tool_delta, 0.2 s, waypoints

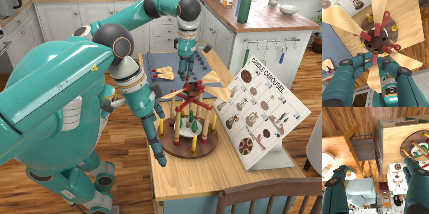R -1 389 416, 34 94 3, -8 0 100, 126, tips 0 -75 146, 12 74 147, -12 74 147. L 89 435 780, 2 100 6, -37 7 -93, 8, tips 0 12 146, 12 -13 147, -12 -13 147. Base. Camera 728, 0 60 80, 100 -1 0

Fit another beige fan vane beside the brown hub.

R500500500 L503501503501497498492t500492497i500506498m500505498 B500500500
